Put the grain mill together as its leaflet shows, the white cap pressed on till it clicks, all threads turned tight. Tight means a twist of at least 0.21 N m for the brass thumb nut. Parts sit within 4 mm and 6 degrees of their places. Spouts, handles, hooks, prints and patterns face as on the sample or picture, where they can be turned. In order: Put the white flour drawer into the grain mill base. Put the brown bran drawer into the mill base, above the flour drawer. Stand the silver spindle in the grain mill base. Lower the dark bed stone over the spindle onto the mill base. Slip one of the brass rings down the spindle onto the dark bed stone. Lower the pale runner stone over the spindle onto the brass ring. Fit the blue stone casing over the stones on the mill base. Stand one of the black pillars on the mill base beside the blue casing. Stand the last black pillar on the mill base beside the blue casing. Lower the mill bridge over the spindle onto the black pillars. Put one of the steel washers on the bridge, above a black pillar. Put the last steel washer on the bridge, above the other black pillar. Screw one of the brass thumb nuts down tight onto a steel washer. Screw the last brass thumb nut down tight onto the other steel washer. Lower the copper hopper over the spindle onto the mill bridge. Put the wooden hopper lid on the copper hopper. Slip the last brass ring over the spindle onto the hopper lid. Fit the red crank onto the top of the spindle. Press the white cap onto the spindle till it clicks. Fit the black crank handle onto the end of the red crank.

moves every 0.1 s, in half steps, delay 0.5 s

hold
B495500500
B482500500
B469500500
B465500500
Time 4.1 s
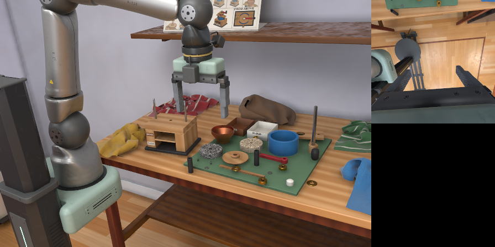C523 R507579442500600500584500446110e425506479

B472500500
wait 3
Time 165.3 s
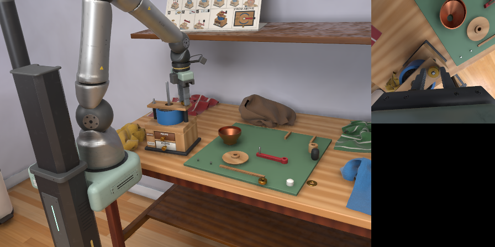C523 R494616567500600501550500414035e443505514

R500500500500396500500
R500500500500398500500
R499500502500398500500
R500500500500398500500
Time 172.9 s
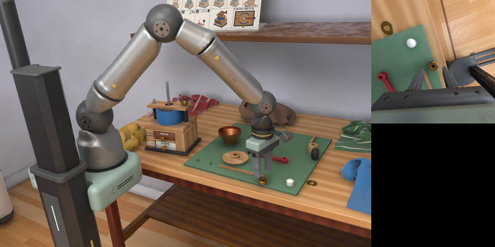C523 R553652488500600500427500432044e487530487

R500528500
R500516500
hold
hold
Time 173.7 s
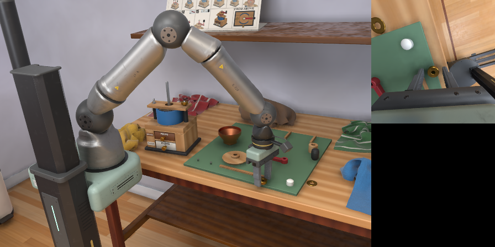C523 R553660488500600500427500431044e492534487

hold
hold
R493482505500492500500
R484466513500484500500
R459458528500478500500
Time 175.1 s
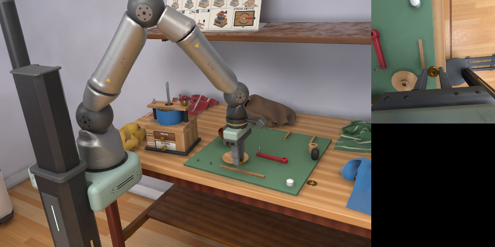C523 R534646502501600500447500415026e476520492

R420462556502476501500
R420460556500476500500
R420460559500476500500
R423460561502476501500
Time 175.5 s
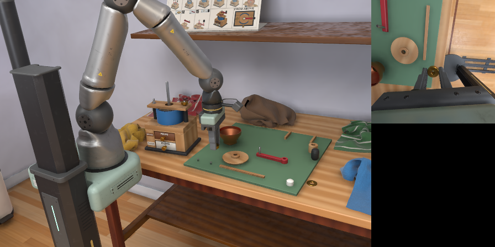C523 R516637514501600499463500407026e460511499

R428460565500474503500
R431460568500474503500e412502528
R436460574502474501500
R441460578502474501500
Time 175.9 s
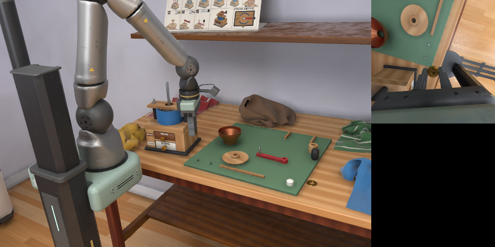C523 R498628527501600500481500402026e441505507

R448460584502474501500
R455460590502474501500
R460462592502474501500
R465466596502476501500
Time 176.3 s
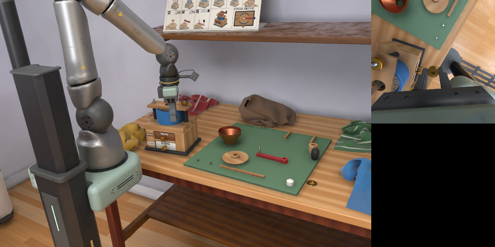C523 R482619541501600500500500400026e419503514

R468476595500476500500
R470488589500472500500
R479508563502474501500
R489522532502480501500
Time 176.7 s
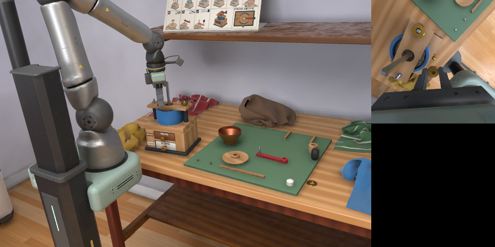C523 R471611560501600500520500402026e408505516

R497518513502488501500
hold
R500500500
hold
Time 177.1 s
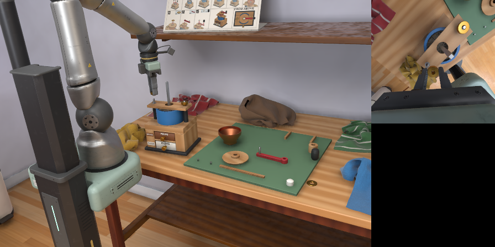C523 R464607579501600499539499408026e417504515

hold
hold
R501500498
hold
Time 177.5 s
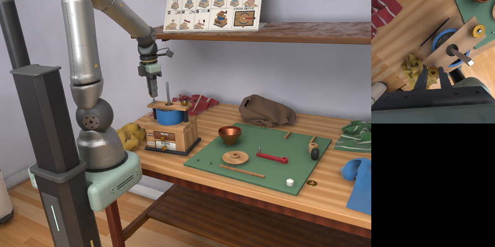C523 R464610582500600500546500411026e425503516

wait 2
R500504500
R500508500
R500510500
R500510500
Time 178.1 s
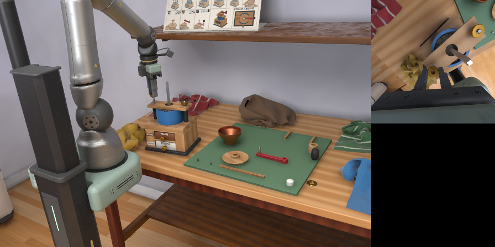C523 R464610582500600500546500411026e425503515

R500510500
R500512500
R500512500
R500510500
R500508500
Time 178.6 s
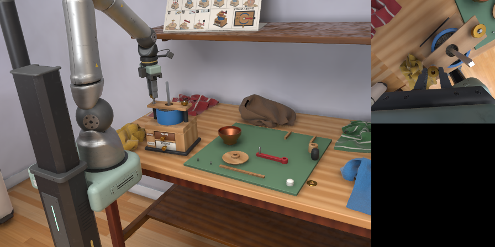C523 R464612582500600500546500411026e427503516

hold
hold
R502502501501544498500
R503502500501586498500
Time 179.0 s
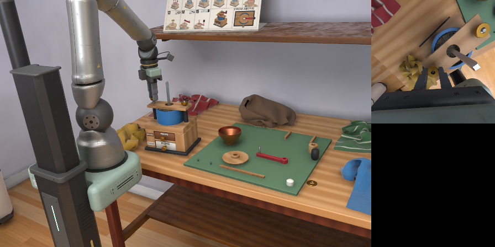C523 R464614582500600500546500411026e430504516

R502502501500602500500
R502502501500604500500
R503502500500604500500
R503502500500604500500
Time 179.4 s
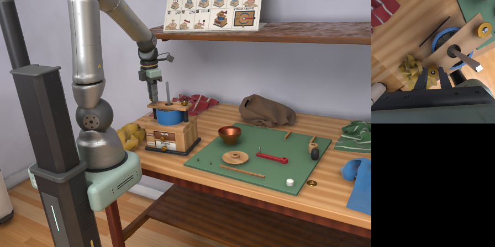C523 R464615582500600500546500411026e431504516

R502502501498604499500
R502502501500604500500
R502502501500604500500
R502502501500598500510
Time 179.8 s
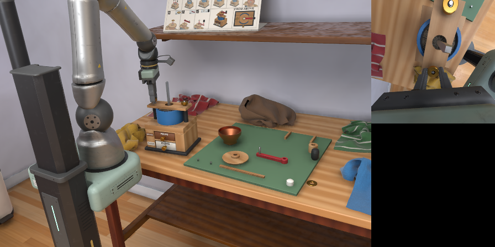C523 R464615582500600500477500403026e430504516

R502502501500562500509
R500502500
hold
R500500500500494500500
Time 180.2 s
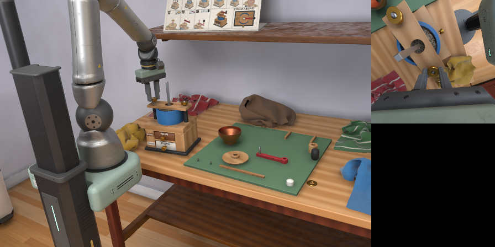C523 R464615582500600500416500446026e430504516

R500500500500456500500
R500500500500418500500
R500500500500400500500
R501500498500398500500
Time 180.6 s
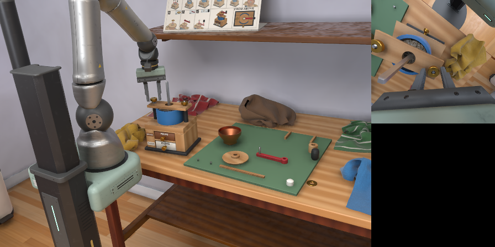C523 R464615582500600499400500490035e431504516

R501500498500398500500
R500500500500396500500
R500500500500396500500
R500500500500396500500e505500497
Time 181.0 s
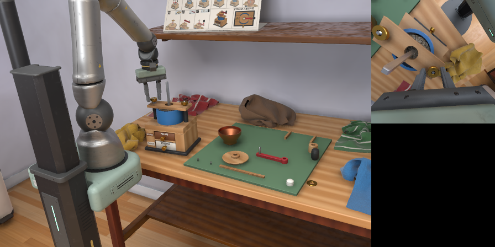C523 R464615582500600499409500459035e431504516

R500500500500398500500
R502500501500394500500
R499500502500394500500
R500500500500398500500
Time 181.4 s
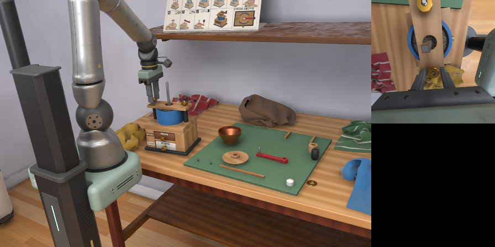C523 R464615582500600500464500407035e431504516

R500500500500398500500
R500500500500396500500
R500500500500396500500
R500500500500398500500
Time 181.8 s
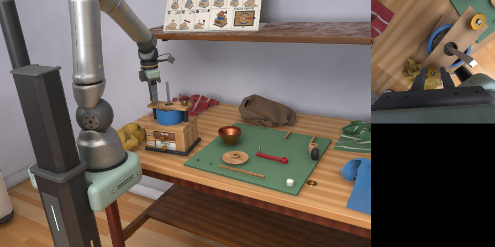C523 R464615582501600500541500409035e431504516

R500500500500398500500
R500500500500398500500
R500500500500398500500
R500500500500396500500e505500497
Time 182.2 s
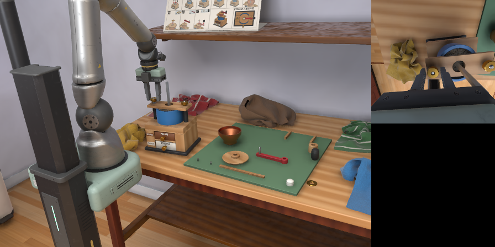C523 R464615582500600501594500465035e431504516

R500498500500396500500
R500498500500398500500e505500497
R498500499501398498500
R500502500501404498500e509500495
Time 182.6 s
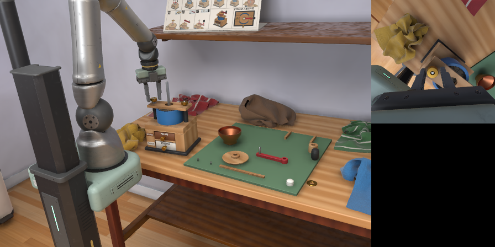C523 R464615582500600501591500540035e431504516

R499500502500440500500
R503500500500480500500
hold
R498500499500500500465
